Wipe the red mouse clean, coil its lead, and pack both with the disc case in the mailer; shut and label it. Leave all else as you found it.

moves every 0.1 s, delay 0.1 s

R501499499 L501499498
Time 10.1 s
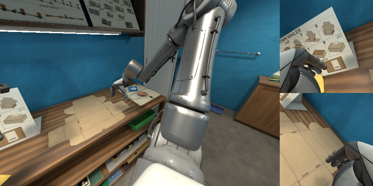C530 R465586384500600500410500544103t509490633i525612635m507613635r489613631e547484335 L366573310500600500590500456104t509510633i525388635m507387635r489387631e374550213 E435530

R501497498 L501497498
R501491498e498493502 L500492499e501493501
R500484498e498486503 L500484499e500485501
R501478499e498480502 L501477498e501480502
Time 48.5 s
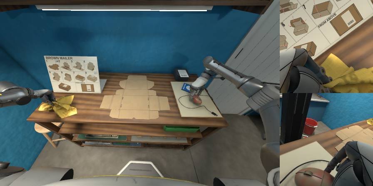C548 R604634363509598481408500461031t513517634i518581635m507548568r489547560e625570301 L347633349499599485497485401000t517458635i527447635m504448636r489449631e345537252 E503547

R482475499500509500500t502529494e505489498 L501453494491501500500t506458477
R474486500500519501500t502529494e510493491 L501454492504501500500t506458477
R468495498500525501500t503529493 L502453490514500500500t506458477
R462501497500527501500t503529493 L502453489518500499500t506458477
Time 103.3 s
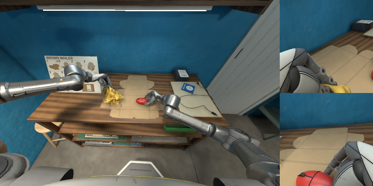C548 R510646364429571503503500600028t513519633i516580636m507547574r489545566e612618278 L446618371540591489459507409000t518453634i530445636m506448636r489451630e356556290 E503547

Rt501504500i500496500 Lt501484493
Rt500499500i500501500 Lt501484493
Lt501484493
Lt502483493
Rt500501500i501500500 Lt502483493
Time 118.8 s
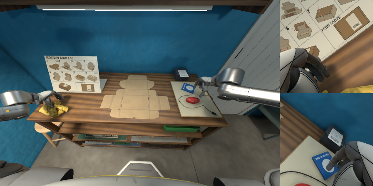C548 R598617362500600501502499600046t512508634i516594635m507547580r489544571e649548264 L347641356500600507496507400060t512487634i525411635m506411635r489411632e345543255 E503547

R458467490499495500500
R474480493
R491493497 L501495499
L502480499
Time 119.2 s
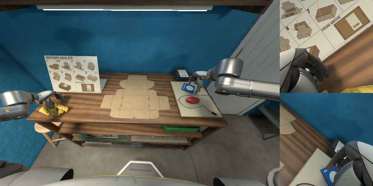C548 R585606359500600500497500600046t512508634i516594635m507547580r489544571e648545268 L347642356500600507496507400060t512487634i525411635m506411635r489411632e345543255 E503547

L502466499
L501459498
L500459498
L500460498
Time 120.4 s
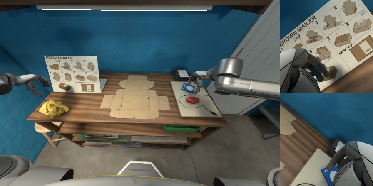C548 R585606359500600500497500600046t512508634i516594635m507547580r489544571e648545269 L347608356500600507496507400060t512487634i525411635m506411635r489411632e349521248 E503547

hold
L501498498
hold
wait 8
Le501498504
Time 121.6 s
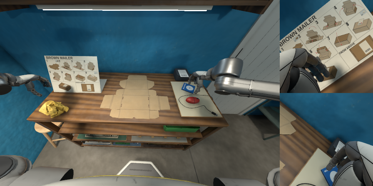C548 R585606359500600500497500600046t512508634i516594635m507547580r489544571e648545269 L347608356500600507496507400060t512487634i525411635m506411635r489411632e349521247 E503547

hold
hold
hold
Le502498504
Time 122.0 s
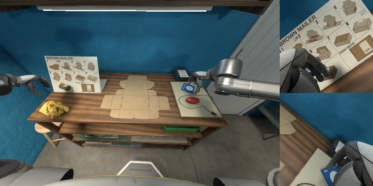C548 R585606359500600500497500600046t512508634i516594635m507547580r489544571e648545269 L347608356500600507496507400060t512487634i525411635m506411635r489411632e349521248 E503547

L500500498t500502500i500498500m500498500r500498500
L499509493t499505500i500495500m500495500r500494500
L498517490t499508500i500492500m500491500r500491500
L497523488t499508500i500492500m500492500r500492499
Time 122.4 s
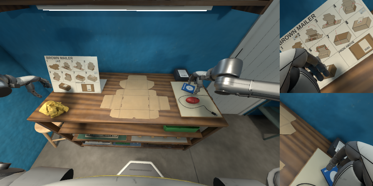C548 R585606359500600500497500600046t512508634i516594635m507547580r489544571e647545269 L346610355500600507496507400066t512490634i525408635m506408635r489407632e349519249 E503547

L496524488
L496523487
L496523487r500499500
L496523488
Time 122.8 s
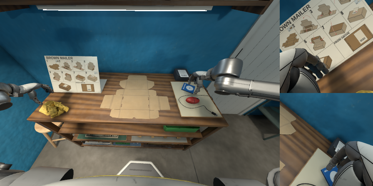C548 R585606359500600500497500600046t512508634i516594635m507547580r489544571e648545269 L344621350500600507496507400079t511497634i525401635m506402635r489401631e349522249 E503547

L497523488
L498525489
L500527491
L500528493
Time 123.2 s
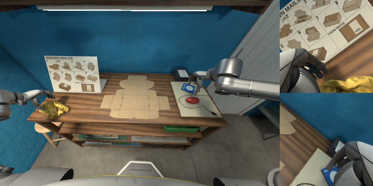C548 R585606359500600500497500600046t512508634i516594635m507547580r489544571e648545269 L342632346500600506496506400079t511497634i525401635m506402635r489400631e346529248 E503547

L501527497
L502527499
L501526499
L501516499
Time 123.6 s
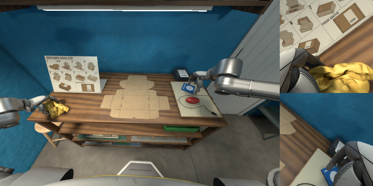C548 R585606359500600500497500600046t512508634i516594635m507547580r489544571e648545269 L343644346500600507496507400079t511497634i525401635m506402635r489400631e344543246 E503547

hold
hold
Li500502500m500502500r500502500
L501499499t501496500i500505500m500505500r500506500
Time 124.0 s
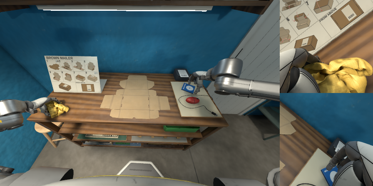C548 R585606359500600500497500600046t512508634i516594635m507547580r489544571e648545269 L343647346500600507496507400079t511497634i525401635m506402635r489400631e343547246 E503547

hold
Li500505500m500505500r500505500
Lt501496500i500505500m500505500r500505500
Li500505500m500505500r500505500
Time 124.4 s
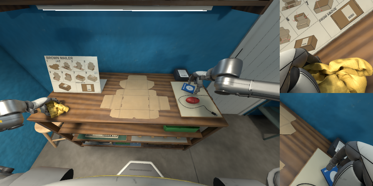C548 R585606359500600500497500600046t512508634i516594635m507547580r489544571e648545269 L343647346500600507496507400070t511493634i525407635m506407635r489407631e343548246 E503547

Lt501496500i500505500m500505500r500505500
Lt501496500i500505500m500505500r500505500
Lt501496500i500505500m500505500r500505500
Lt501496500i500505500m500505500r500505500
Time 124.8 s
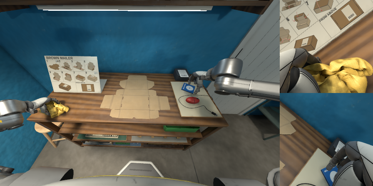C548 R585606359500600500497500600046t512508634i516594635m507547580r489544571e648545269 L343647346500600507496507400059t512489634i525414635m506414635r489413631e343548246 E503547

Lt501495500i500505500m500505500r500505500
Li500505500m500505500r500505500
Lt501496500i500505500m500505500r500505500
Lt501496500i500505500m500505500r500505500
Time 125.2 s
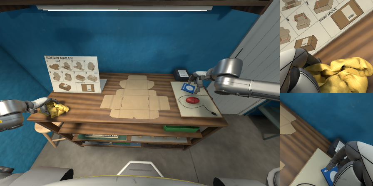C548 R585606359500600500497500600046t512508634i516594635m507547580r489544571e648545269 L343647346500600507496507400048t513484634i525420635m506420635r489419631e343548246 E503547

Lt501495500i500505500m501504500r500505500
Lt501495500i500505500m501504500r500505500
Lt501496500i500505500m500505500r500505500
Lt501496500i500505500r500505500
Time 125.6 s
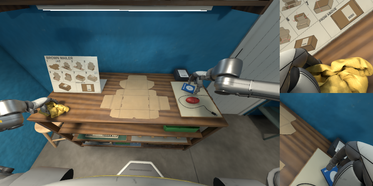C548 R585606359500600500497500600046t512508634i516594635m507547580r489544571e648545269 L343647346500600507496507400037t514478634i525426635m507425635r489426631e343548246 E503547

Lt501496500i500505500m500505500r500505500
Lt501495500i500505500m500505500r500505500
Lt501495500i500505500r500505500
Lt501495500i500505500m500505500r500505500
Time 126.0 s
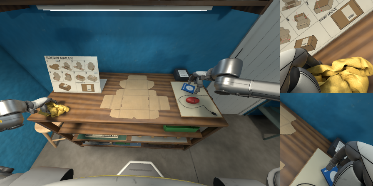C548 R585606359500600500497500600046t512508634i516594635m507547580r489544571e648545269 L343647346500600507496507400026t515474634i525432636m507432635r489432631e343548246 E503547

Lt501495500i500505500m500505500r500505500
Lt501495500i500506500m500505500r500505500
Lt501495500i500506500m500505500r500505500
Lt501495500i500506500m500505500r500505500
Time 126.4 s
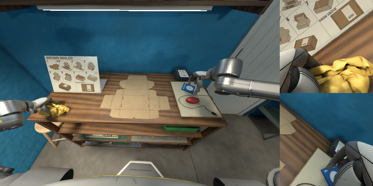C548 R585606359500600500497500600046t512508634i516594635m507547580r489544571e648545269 L343647346500600507496507400014t515468634i525438636m506437635r489438631e343548246 E503547

Lt501495500i500506499m500505500r500505500
Lt501495500i500506499m500505500r500505500
Lt501495500i500506499m500505500r500505500
Lt501495500m500505500r500505500
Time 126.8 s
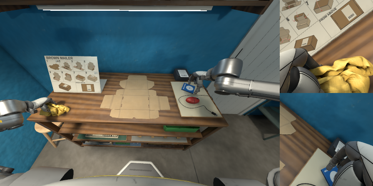C548 R585606359500600500497500600046t512508634i516594635m507547580r489544571e648545269 L343647346500600507496507400003t516463634i525445635m507443636r489444632e343548246 E503547

Lt501494500i500504499m500506500r500504500
Lt501493499
Lt501492499
Lt502482494i497508497m499506496
Lt504468486i495515493m499511493
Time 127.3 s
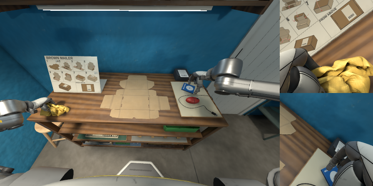C548 R585606359500600500497500600046t512508634i516594635m507547580r489544571e648545269 L343647346500600507496507400000t516462635i526447635m507446637r489448632e343548246 E503547

Lt506457477i493523488m498515491
Lt506457477
Lt506458478i492522489
Lt506458478
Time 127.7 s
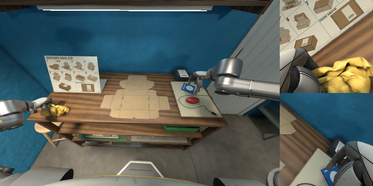C548 R585606359500600500497500600046t512508634i516594635m507547580r489544571e648545269 L342647346500600507496507400000t517459635i526447635m508446636r489448632e343548246 E503547

Lt506458477i493523488
Lt506457477
Lt506457477
Lt506457477
Lt506457477
Lt506457477
Lt506457477
Lt506457477
Lt506457477
Lt506457477
Lt506457477
Lt506457477
Lt506457477
Lt506457477
Lt506457477
Lt506457477
Lt506457477
Lt506457477
Lt506457477
Lt506457477
Lt506457477i493523488
Lt506457477
L502498499t506457477
L507496504t506457477
L513495509t506457477e501497511
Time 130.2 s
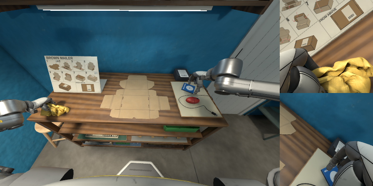C548 R585606359500600500497500600046t512508634i516594635m507547580r489544571e648545269 L343647346500600507496507400000t517459635i525447635m508446637r489448632e343547246 E503547

L516494512t506457477e501499512
L516494513t506457477e501500511
L517494511t506457477e501500510
L517493512t506457477e501502510
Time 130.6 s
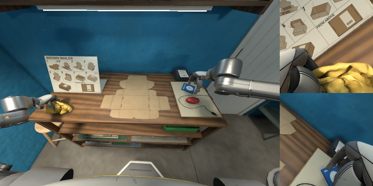C548 R585606359500600500497500600046t512508634i516594635m507547580r489544571e648545269 L349645351500600507496507400000t517459635i525447635m508446637r489448632e344547250 E503547

L517494512t506457477
L516495511t506458478i493522488m497514492
L510496506t503472487i497510495m498504496r500492501
Lt499501498i500488501m499483501r500482501
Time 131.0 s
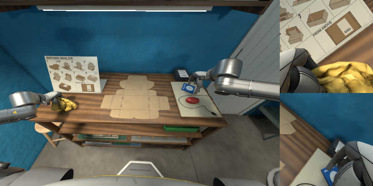C548 R585606359500600500497500600046t512508634i516594635m507547580r489544571e648545269 L356643357500600507496507400000t517459635i526447635m506446637r489448632e344548253 E503547

Lt496522500i501474501m501470501r500469501
Lt495528501i498472500m500475500r500477500
Lt496524500i499479499m500485498r500489499
Lt499508499r500495498
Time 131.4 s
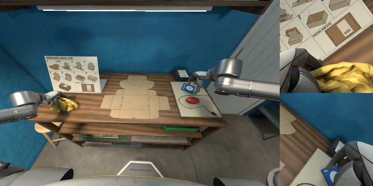C548 R585606359500600500497500600046t512508634i516594635m507547580r489544571e648545269 L356643357500600507496507400043t514479635i526421636m507419637r489419633e344548254 E503547

Li500498499r500497499
Lt500499500
hold
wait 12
L501496499
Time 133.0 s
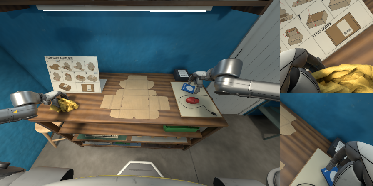C548 R585606359500600500497500600046t512508634i516594635m507547580r489544571e648545269 L356643357500600507496507400050t513482634i525416635m507416635r489416631e344548254 E503547

L501483499
L500469499
L500461498
L501460498
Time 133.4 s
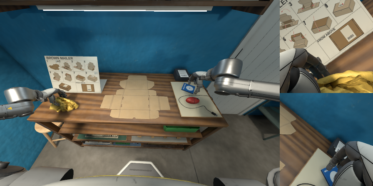C548 R585606359500600500497500600046t512508634i516594635m507547580r489544571e648545269 L356635357500600507496507400050t513482634i525416635m507416635r489416631e345542253 E503547

L501461499
L501462499
L501461498
L501464498
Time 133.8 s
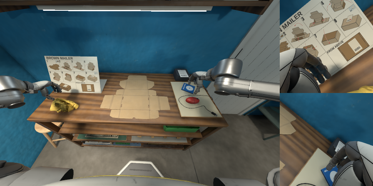C548 R585606359500600500497500600046t512508634i516594635m507547580r489544571e648545269 L356618357500600507496507400050t513482634i525416635m507416635r489416631e347529251 E503547

L501477498
hold
hold
hold
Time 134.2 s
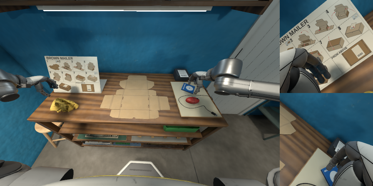C548 R585606359500600500497500600046t512508634i516594635m507547580r489544571e647545269 L356610357500600507496507400050t513482634i525416635m507416635r489416631e348522249 E503547

hold
L501498499
R501494499e499494502 L501493499e499498501
R501487499e499487502 L501486499e499490501
R500481499e499482502 L501481499e499484501
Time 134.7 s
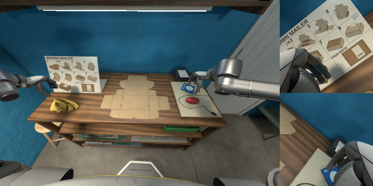C548 R585606359500600500497500600046t512508634i516594635m507547580r489544571e648544269 L356610357500600507496507400050t513482634i525416635m507416635r489416631e348522249 E503547

R500482498e499483502 L501483498e499485502
R500488499e499490502 L501489498e500491502
R501496499
L500499499
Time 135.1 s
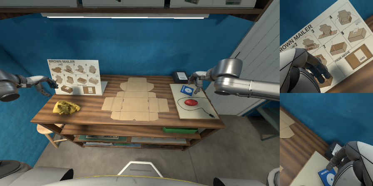C548 R584606359500600500497500600046t512508634i516594635m507547580r489544571e648545269 L356610357500600507496507400050t513482634i525416635m507416635r489416631e348523249 E503547

hold
hold
hold
B497503500
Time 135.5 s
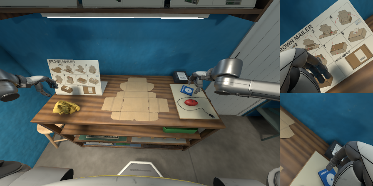C548 R585606359500600500497500600046t512508634i516594635m507547580r489544571e648544269 L356610357500600507496507400050t513482634i525416635m507416635r489416631e348522249 E503547

B489512501
B480524503
B472533504
B470536505
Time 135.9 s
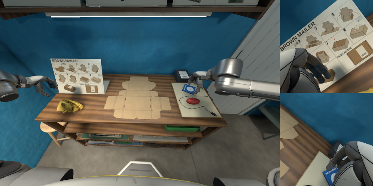C548 R584607358499600500497500600046t512508634i516594635m507547580r489544571e647544268 L355610356499600507496507400050t513482634i525416635m507416635r489416631e348522249 E503547

B474532504
B483521503
hold
hold
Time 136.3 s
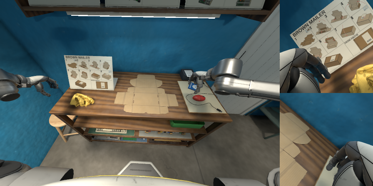C547 R586605360501600501497499600046t512508634i516594635m507547580r489544571e651545271 L357611358501600507496507400050t513482634i525416635m507416635r489416631e352523251 E503547

hold
L500499498500500500500
hold
hold
